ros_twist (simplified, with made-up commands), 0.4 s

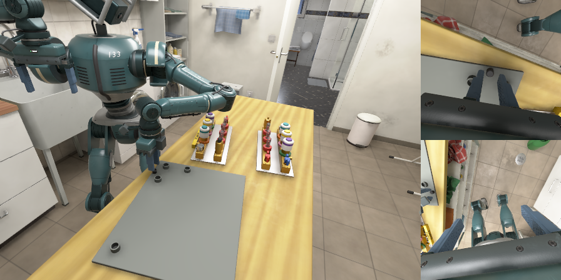R 347 -63 1152, 0 0 -100, 0 -100 0, 110. L 398 218 905, 0 0 -100, -94 34 0, 27. Base. Camera 1007 332 1383, -84 11 -52, 9 99 6

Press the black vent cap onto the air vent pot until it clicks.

right_twist: {linear: {x: 0.000, y: 0.000, z: 0.000}, angular: {x: 0.00, y: 0.00, z: 0.00}}
right_gripper: {position: 0.110}
left_twist: {linear: {x: 0.002, y: 0.001, z: -0.043}, angular: {x: 0.00, y: 0.00, z: 0.00}}
left_gripper: {position: 0.027}
cmd_vel: {linear: {x: 0.000, y: 0.000}, angular: {z: 0.000}}
